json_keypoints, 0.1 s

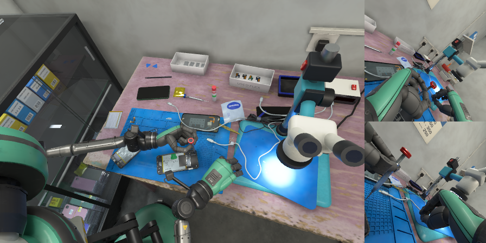R 514 85 49, 61 10 -79, 76 24 61, 0, tips 13 40 124, 22 48 125, 4 50 125, -12 51 122, -28 53 109. L 443 183 96, 44 -89 -13, -90 -44 0, 0, tips 18 -37 106, 19 -53 108, 6 -46 62, -10 -43 56, -22 -42 51. Camera 362 -77 694, 13 52 -84, 88 -45 -15
{"right": {"points": [441.5, 72.9, 143.5, 506.6, 82.4, 42.6, 521.7, 87.2, 54.8], "thumb": [13.2, 39.7, 123.5], "index": [21.6, 48.2, 124.9], "middle": [4.2, 49.7, 125.0], "ring": [-12.3, 51.0, 121.8], "little": [-27.8, 52.8, 109.2]}, "left": {"points": [390.5, 289.8, 112.1, 434.4, 178.8, 96.4, 452.3, 187.7, 96.3], "thumb": [18.0, -37.0, 106.0], "index": [19.1, -53.5, 107.5], "middle": [6.4, -45.5, 62.3], "ring": [-10.5, -43.0, 55.9], "little": [-22.0, -41.6, 50.8]}}

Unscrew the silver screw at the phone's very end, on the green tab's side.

{"right": {"points": [441.5, 73.2, 143.2, 506.5, 82.7, 42.3, 521.7, 87.5, 54.6], "thumb": [14.7, 42.4, 122.7], "index": [22.1, 50.5, 124.9], "middle": [4.3, 49.6, 124.6], "ring": [-12.3, 50.9, 121.8], "little": [-27.7, 53.4, 109.2]}, "left": {"points": [406.1, 297.1, 112.7, 431.7, 180.6, 96.0, 451.4, 186.7, 95.8], "thumb": [19.3, -52.1, 97.8], "index": [22.3, -38.4, 96.8], "middle": [6.4, -45.2, 62.8], "ring": [-10.6, -43.1, 55.7], "little": [-21.6, -41.6, 50.8]}}
